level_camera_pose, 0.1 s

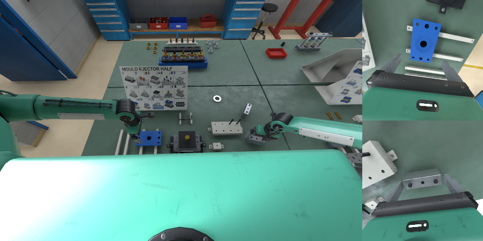R 463 698 260, 0 100 0, 97 0 -23, 110. L -223 615 271, 0 100 0, 2 0 -100, 110. Base. Head -2 61. Camera 751, 0 88 48, 100 0 0
R616674315500600500597500477110 L444654318500600500502500400110 B500500500 E500500

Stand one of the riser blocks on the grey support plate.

R616677315500600500597500477110
